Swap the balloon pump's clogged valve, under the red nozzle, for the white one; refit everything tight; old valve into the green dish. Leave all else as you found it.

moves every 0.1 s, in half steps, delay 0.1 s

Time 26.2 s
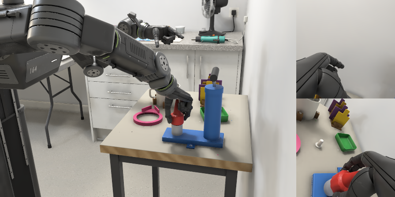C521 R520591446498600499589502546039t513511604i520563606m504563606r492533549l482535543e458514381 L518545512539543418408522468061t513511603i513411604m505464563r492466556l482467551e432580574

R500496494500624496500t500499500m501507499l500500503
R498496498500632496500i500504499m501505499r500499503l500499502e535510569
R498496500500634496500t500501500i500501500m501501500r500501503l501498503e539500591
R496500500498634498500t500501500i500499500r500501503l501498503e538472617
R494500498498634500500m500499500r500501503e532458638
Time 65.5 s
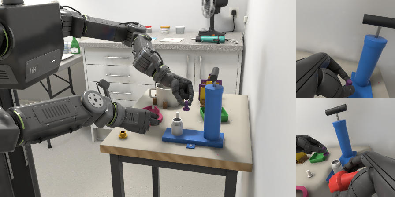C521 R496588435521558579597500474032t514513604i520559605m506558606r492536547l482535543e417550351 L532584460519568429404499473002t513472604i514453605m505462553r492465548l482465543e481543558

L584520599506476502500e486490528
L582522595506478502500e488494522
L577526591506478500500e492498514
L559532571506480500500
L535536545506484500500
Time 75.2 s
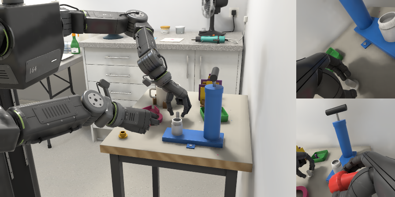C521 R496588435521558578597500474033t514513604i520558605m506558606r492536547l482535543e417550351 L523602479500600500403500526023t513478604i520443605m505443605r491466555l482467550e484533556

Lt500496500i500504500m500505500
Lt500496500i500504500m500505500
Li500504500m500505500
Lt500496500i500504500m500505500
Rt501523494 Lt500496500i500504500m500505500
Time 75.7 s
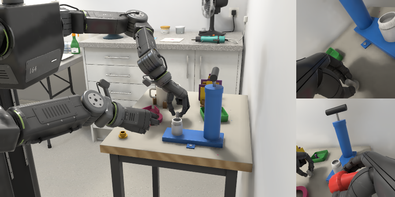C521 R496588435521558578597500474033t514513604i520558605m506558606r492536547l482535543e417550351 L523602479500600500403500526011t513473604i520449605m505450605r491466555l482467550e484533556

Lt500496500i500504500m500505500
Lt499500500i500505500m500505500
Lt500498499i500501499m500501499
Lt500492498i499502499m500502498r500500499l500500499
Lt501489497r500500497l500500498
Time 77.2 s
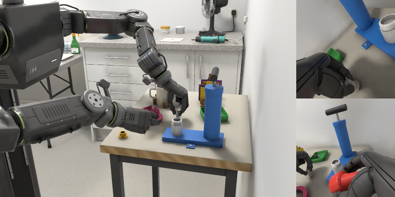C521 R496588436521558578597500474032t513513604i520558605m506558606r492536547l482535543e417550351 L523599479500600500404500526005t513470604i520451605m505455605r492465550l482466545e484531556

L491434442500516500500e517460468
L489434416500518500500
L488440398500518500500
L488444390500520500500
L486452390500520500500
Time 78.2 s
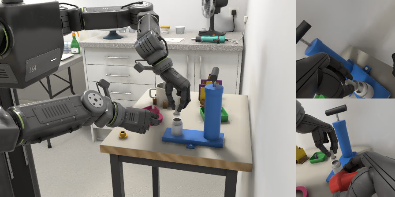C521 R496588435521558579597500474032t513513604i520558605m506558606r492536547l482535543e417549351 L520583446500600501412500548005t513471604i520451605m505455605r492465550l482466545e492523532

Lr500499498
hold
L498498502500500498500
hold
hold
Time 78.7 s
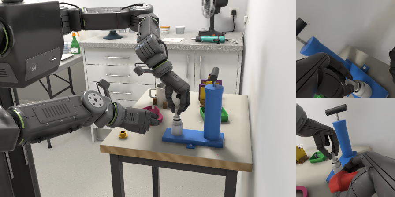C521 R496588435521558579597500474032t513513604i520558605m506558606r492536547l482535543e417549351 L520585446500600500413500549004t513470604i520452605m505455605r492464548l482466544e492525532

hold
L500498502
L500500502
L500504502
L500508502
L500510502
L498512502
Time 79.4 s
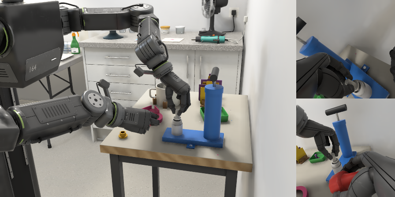C521 R496588435521558579597500474032t513513604i520558605m506558606r492536547l482535543e417549351 L520586446501600500413500549004t513470604i520452605m505455605r492464548l482466544e492525532

L498512502
Rt503523495 L498512502
L498496502
hold
L498490502
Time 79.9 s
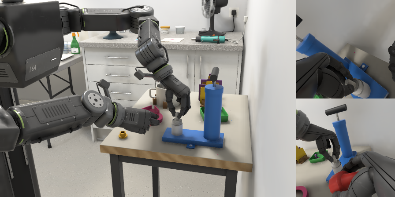C521 R496588435521558579597500474033t514513604i520558605m506558606r492536547l482535543e417549351 L520587446500600500413500549004t512470604i520452605m505455605r492464548l482466544e492526532

hold
hold
hold
L498494502
L498492502
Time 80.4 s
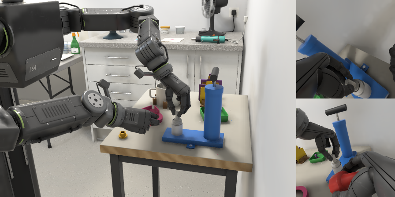C521 R496588435521558579597500474033t514513604i520558605m506558606r492536547l482535543e417549351 L520587447500600500413500549004t512470604i520452605m505455605r492464548l482466544e492526532

L498492502
Lt501492498m500502500l500499499
hold
hold
L498498502
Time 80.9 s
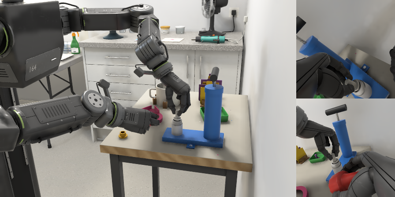C521 R496588435521558579597500474033t514513604i520558605m506558606r492536547l482535543e417549351 L520586447500600500413500549004t513470604i520452605m505454606r492464548l482465543e492525532

Lt501495498i500504499m500501499l500501501
Lr500500501
Li499504499
Lm500502499r500501501l501500501
L498498504
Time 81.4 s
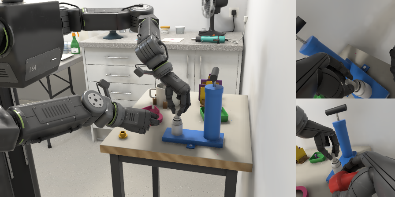C521 R496588435521558579597500474033t514513604i520558605m506558606r492536547l482535543e417549351 L520586447500600500413500549005t513470604i520451605m505454605r492464549l482466544e492525532

hold
hold
Rt501523495
hold
hold
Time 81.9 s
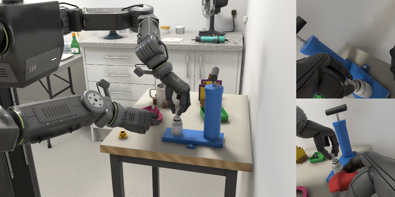C521 R496588435521558579597500474033t513513604i520558605m506558606r492536547l482535543e417549351 L520586447500600500413500549005t513470604i520451605m505454605r492465549l482466545e492525533

L498500500
hold
L498502500
L498506500
L498510500
L498512502
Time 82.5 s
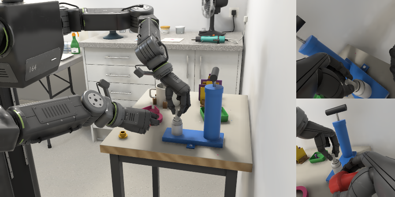C521 R496588435521558579597500474033t513513604i520558605m506558606r492536547l482535543e417549351 L520587447500600500413500549005t513470604i520451605m505454605r492465549l482466545e492526532

L498512502
L498512502
L498510502
hold
hold
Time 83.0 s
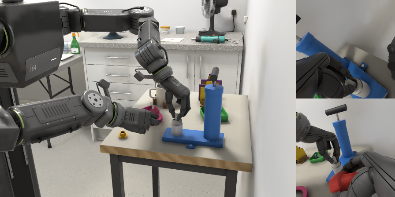C521 R496588435521558579597500474033t513513604i520558605m506558606r492536547l482535543e417549351 L520589447501600500413501549005t513470604i520452605m505455605r492465549l482466545e492528532

L498498502t501494498i499505498
hold
hold
hold
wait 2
Lt501496499i500502499m500501500
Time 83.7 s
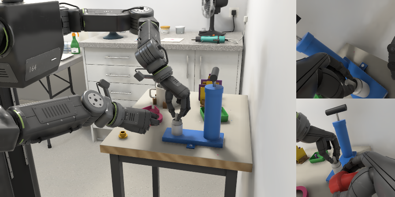C521 R496588435521558579597500474033t513513604i520558605m506558606r492536547l482535543e417549351 L520589447501600500413500549005t513471604i520452605m505455605r492465549l482466545e492527532

Lt500499500i500501500m500501500
Lt500501500i500499500m500499500
Lt500502500i500499500m500498500
Lt500502500i500498500m500497500
Lt500503500i500497500m500497500
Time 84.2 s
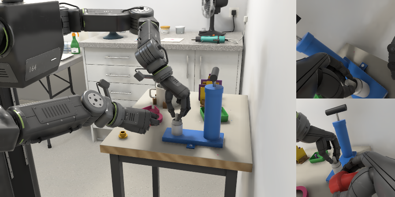C521 R496588435521558579597500474033t513513604i520558605m506558606r492536547l482535543e417549351 L520589447500600500413500549009t513473604i520450605m505453605r492465549l482466545e492527532

Rt503523495 Lt500507500i500492500m500490500r500500502l500500501
Li500492500m500490500r500501504
hold
Lr500501504l501502503
Lr500500502
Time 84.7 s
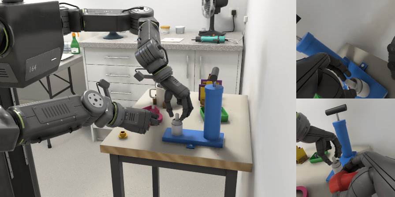C521 R496588435521558579597500474033t513513604i520558605m506558606r492536547l482535543e417549351 L520589447500600500413500549025t512479604i520442605m505442605r492466553l482466546e492527532

Lr500500502l500501503
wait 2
L498492500t500504500i500496500m500495500l500500501
L498480500
L496460500
L492432502500504500500
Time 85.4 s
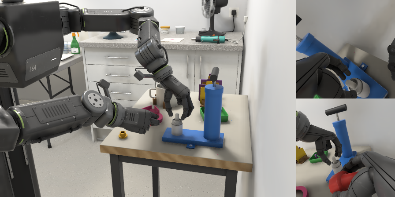C521 R496588435521558579597500474033t513513604i520558605m506558606r492536547l482535543e417549351 L520587446500600500413500549032t512483604i520438605m505438605r492466555l482467550e492526532

L474420504500508500500
L436432505500512500500e496460518
L398458508500514500500e496470516
L374480508500514502500e496480506
L364492508500514502500e498472498
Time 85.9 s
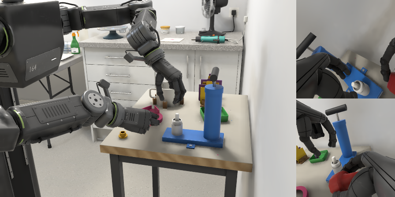C521 R496588435521558579597500474033t513513604i520558605m506558606r492536547l482535543e417549351 L508575447501600500416501555034t512484604i520438605m505437605r492466555l482467550e491519536

L362498508500514502500e496446478
L368508508502514502500e495430464
L384534508502514502500e499456458
L412560507502514502500e505502464
L448586505500514502500e510542474
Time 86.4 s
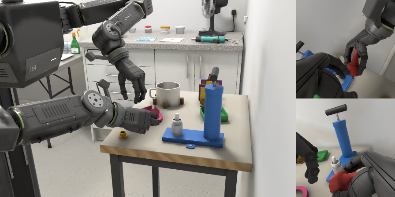C521 R496588435521558579597500474033t513513604i520558605m506558606r492536547l482535543e417549351 L481577448501600500423501563034t512484604i520438605m505437605r492466555l482467550e491511529

L476592504500512502500
L492578504
L496554502500506500500
L496530502
hold
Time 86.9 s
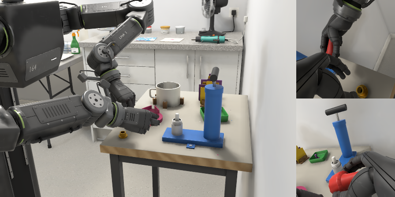C521 R496588435521558579597500474033t513513604i520558605m506558606r492536547l482535543e417549351 L477593448500600500427500568034t512484604i520438605m505437605r492466555l482467550e492521527

hold
hold
L500508504
L500520506
L500534508
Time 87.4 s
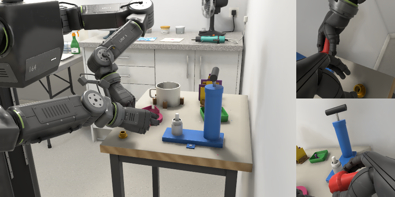C521 R496588435521558579597500474033t513513604i520558605m506558606r492536547l482535543e417549351 L477595448500600500427500569034t512484604i520438605m505437605r492466555l482467550e492522527

L500544508
L498542506e500526496
L498536504
L498520502
hold
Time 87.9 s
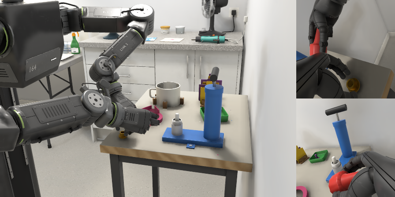C521 R496588435521558579597500474033t513513604i520558605m506558606r492536547l482535543e417549351 L477603449500600500427500569034t512484604i520438605m505437605r492466555l482467550e492528527

hold
Lt500497500i500503500m500503500
Lt500495500i500505500m500505500
Li500505500
Lt500496500i500505500m500505500
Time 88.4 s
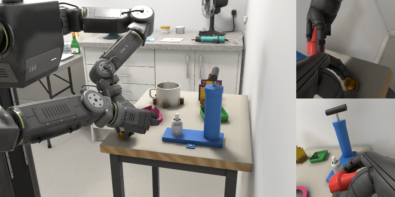C521 R496588435521558579597500474033t513513604i520558605m506558606r492536547l482535543e417549351 L477604449500600500427500569026t512480604i520442605m505441605r492466555l482467550e492528527

Lt500497500i500505500m500505500
Lt500497500i500505500m500505500
Lt500497500i500505500m500505500
Lt500497500i500505500m500505500
Lt500501500i500505500m501500500
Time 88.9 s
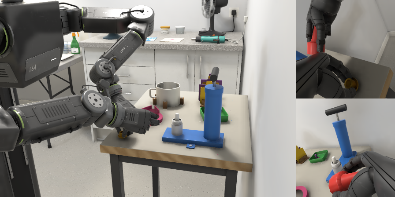C521 R496588435521558579597500474033t513513604i520558605m506558606r492536547l482535543e417549351 L477604449500600500427500569017t513477604i520449606m505447606r492466555l482467550e492528527

Li500506500m500499499
Lt500495499i499501499m500503498
Lt501489497i499502498m500506498r500500498l500500498
Lt501492499i499500499m500504500
Lt501496499i499503499r500500497
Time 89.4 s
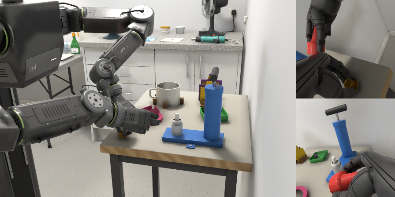C521 R496588435521558579597500474033t513513604i520558605m506558606r492536547l482535543e417549351 L477604449500600500427500569014t512475604i520449605m505449605r492466554l482467548e492528527

Ll501499498
Lt501495499i499504499m500502499r500500498
Lt501494499r500499498l500499498
hold
Li500504499m500502499r500499498
L500492502l500500499
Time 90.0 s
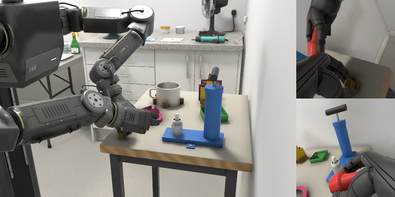C521 R496588435521558579597500474033t513513604i520558605m506558606r492536547l482535543e417549351 L477604449500600500427500569014t513476604i520449606m505449605r492465550l482466546e492528527

L500480502
L498454502500496500500t501493499m500503499
L498424502500494500500r499499499l500499499
L500398500500490500500t501492498i499505499m500504499e496430506
L504382500500488500500t501491497i499506498e492414508
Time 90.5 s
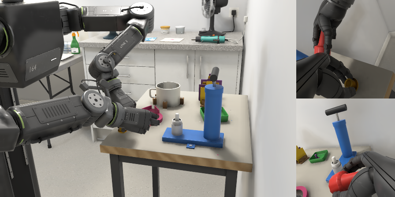C521 R496588435521558579597500474033t513513604i520558605m506558606r492536547l482535543e417549351 L478597449500600500426500567013t513476605i520450606m505450605r492465549l482466545e492524528

L526390500500486500500m499505498r500500499l500500499e488418514
L562416497500486500500e488442524
L596450494500486500500r500500499e492470528
L618476492500486500500e496492522
L626490492500486500500e498498510
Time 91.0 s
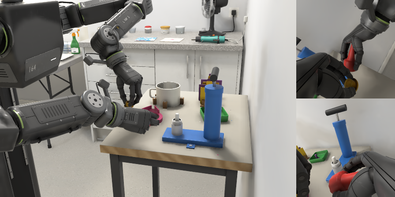C521 R496588435521558579597500474033t513513604i520558605m506558606r492536547l482535543e417549351 L489577448500600500419500559012t513476604i521451605m505451605r491464548l481465543e490509532

L628496492500486500500e500502502
L624504494500486498500e504512492
L616514494498486498500e506520486
L588524497498488498500
L552534499
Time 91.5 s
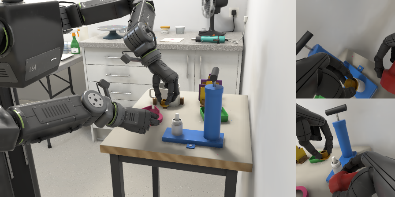C521 R496588435521558578597500474033t513513604i520558605m506558606r492536547l482535543e417549351 L515578447499600500414499551012t513476604i521451605m505451605r491464547l481465543e491511531

Rt501523495 L520530500500496498500
hold
hold
L498502502
hold
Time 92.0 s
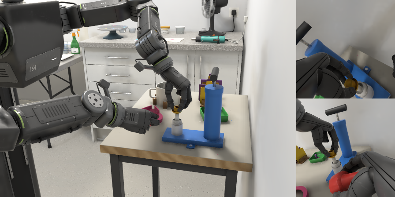C521 R496588435521558579597500474033t512513604i520558605m506558606r492536547l482535543e417549351 L520582446499600500413499548012t513476604i521451605m505451605r491464547l481465543e491514530

hold
L498498502
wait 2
L498498500
L500500500
L500506500
L498510500
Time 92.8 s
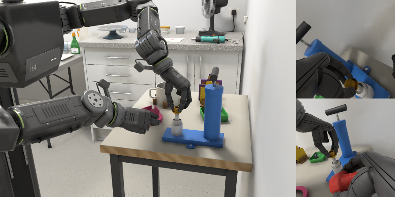C521 R496588435521558579597500474033t512513604i520558605m506558606r492536547l482535543e417549351 L520582446500600500413500548012t513476604i521451605m505451605r491464547l481465543e491514530

L498510500
Rt503523495i498486496 L498510502
L498510502
L498512502
L498512502
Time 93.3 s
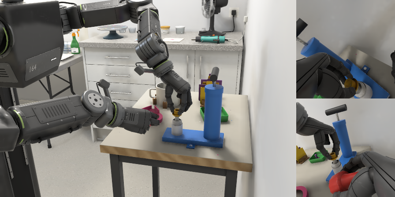C521 R496588435521558579597500474033t513513604i520558605m506558606r492536547l482535543e417549351 L520585446500600500413500548012t513476604i521451605m505451605r491464547l481465543e492516529

L498512502
L498510502
L498510502
L498510502
L498512502
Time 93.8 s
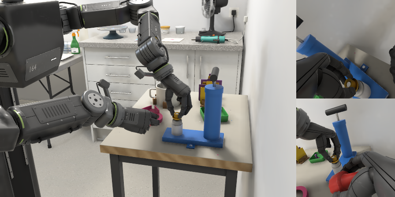C521 R496588435521558579597500474033t513513604i520558605m506558606r492536547l482535543e417549351 L520588446500600500413500548012t513476604i521451605m505451605r491464547l481465543e492518529

L498512502
L498508502
L498498502
hold
hold
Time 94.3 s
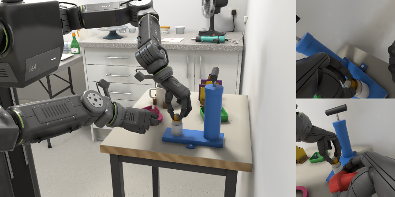C521 R496588435521558579597500474033t513513604i520558605m506558606r492536547l482535543e417549351 L520589446500600500413500548012t513476604i520451605m505451605r491464547l481465543e492519529

hold
hold
hold
Lt500492499i499504499
Lt500497499i499502499m500501499
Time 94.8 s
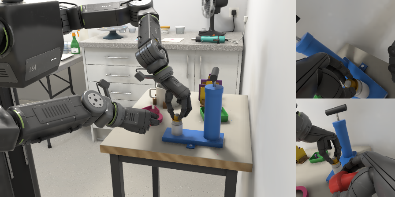C521 R496588435521558579597500474033t513513604i520558605m506558606r492536547l482535543e417549351 L520589446500600500413500548012t513476604i521451605m505451605r491464547l481465543e492519529

Lt500501500i500499500m500499500
hold
Lt500501500i500498500m500498500
Lt500502500i500498500m500497500
Lt500505500i500495500m500495500
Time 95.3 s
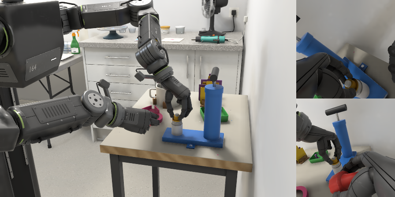C521 R496588435521558579597500474033t513513604i520558605m506558606r492536547l482535543e417549351 L520589446500600500413500548017t512478604i520448605m505448605r491464547l481465543e492519529

Lt500509500i500488500m500489501r500501504l500501503
Rt504523495 Lt500506500r500501503
Lm501493500l501502503
Lr500502503l501501503
hold
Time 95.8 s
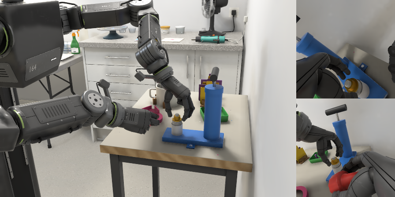C521 R496588435521558579597500474033t515513604i520558605m506558606r492536547l482535543e417549351 L520589446500600500413500548036t512485604i520437605m505437605r491466551l482467547e492519529

Lm500499500r500501503l501501502
R498494502498498500500 Ll500500502
R498490502494494498500 L498498502
R500482502486488496500t501523495e512482498 L498486502r500499501
R504474504478482494500e520470498 L498472502498498500500
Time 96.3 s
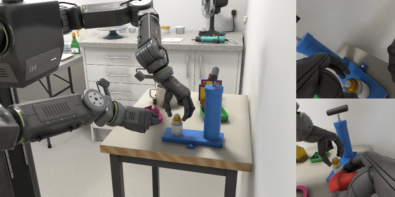C521 R496587435519560578597499476033t515513604i520558605m506558606r492536547l482535543e417549351 L520589446500600500413500548036t512485604i520437605m505436605r492467554l482467550e492519529

R512470508472476494500e536458501 L498458508490494502500r500499501
R518472514468474495500 L498452518480488504500r500500501
R526476516466472493500 L499458538470482504500
R530478520466472493500 L499466558464478507500
R534482519466472493500 L497476574462476507500
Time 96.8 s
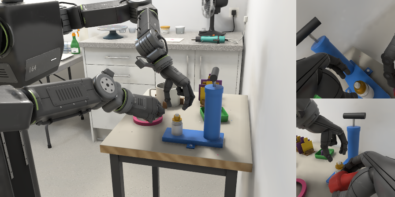C521 R500582437509576564600491497033t514513604i520558605m506558606r492536547l482535543e427538352 L520580450498599485408504540036t512485604i520437605m505436605r492466555l482467550e490517540

R536484521466472493500 L497480582460476509500
R536486519466472493500 L495484584460476509500e456524613
R536486519466472493500 L497484584460476509500
R536486519466472493500 L495486584462476507500
R536486519466472493500 L495486584462476507500
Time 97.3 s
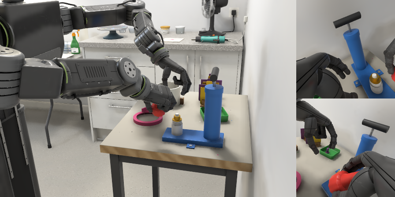C521 R508580440502588547597488519033t514513604i520558605m506558606r492536547l482535543e437529357 L520576465498591459403508522036t512485604i520437605m505436605r492466555l482467550e483522559

R536486519466472493500t500523495 L495486586462476507500
R534486519466472493500e553444553 L495486584460476509500
R534488519466472493500 L495486582460476509500
R532490519466472493500 L495490580460476509500
R530494518468472493500 L497498570462476507500
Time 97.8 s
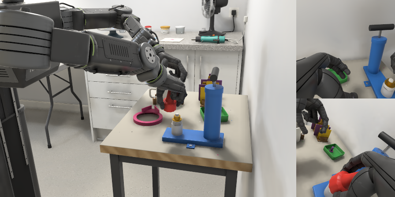C521 R516578444500598521589491544032t512513604i520558605m506558606r492536547l482535543e450515369 L519573485504573432400505500036t512485604i520437605m505436605r492466555l482467550e463529582

R524500516468474493500 L497510558464478507500
R518510512468474493500 L497520538470482506500
R510520508470476492500 L496524518478486504500
R502526504476480494500 L496518504
R498526502484486496500
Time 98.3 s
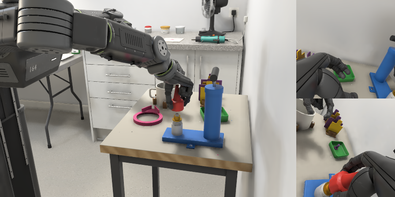C521 R521581446503600498579499561032t512513604i520558605m506558606r492536547l482535543e456512378 L519576492511558420401500487036t512485604i520437605m505436605r492466555l482467550e455533588

R498518500t503523495i498486496
R498510498496498498500
hold
R496500498
hold
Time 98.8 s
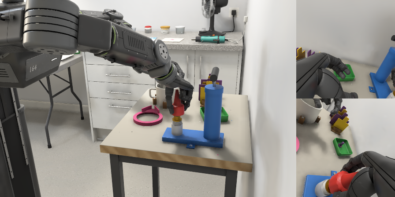C521 R521583446504600494577500564032t513513604i521558605m506558606r492536547l482535543e457513379 L519576492511558419401500486036t512485604i520437605m505436605r492466555l482467550e455533588

hold
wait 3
R498498496 L496498496
hold
hold
hold
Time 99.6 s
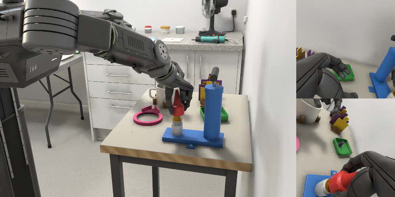C521 R521583446504600494577500563032t513513604i521558605m506558606r492536547l482535543e457513378 L519576492511558419401500486036t512485604i520437605m505436605r492466555l482467550e455533587

Rt504523495
hold
R496498500502500500500
R496498502506500502500
R496500504508500504500
R496506504
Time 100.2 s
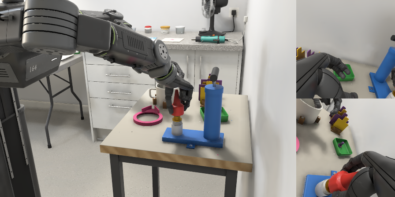C521 R521583446504600496577500563033t514513604i520558605m506558606r492536547l482535543e456513378 L519576492511558419401500486036t512485604i520437605m505436605r492466555l482467550e455533587

R496510502
R496512500
R498512498
R498512498
R498512500t501523495
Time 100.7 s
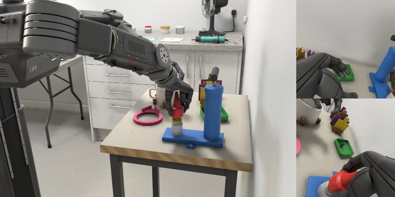C521 R520586447503600498577499563033t514513604i520558605m506558606r492536547l482535543e457515378 L519576492511558419401500486036t512485604i520437605m505436605r492466555l482467550e455533587

R496514500
R496514498
R498510498
R498506498
R498506498
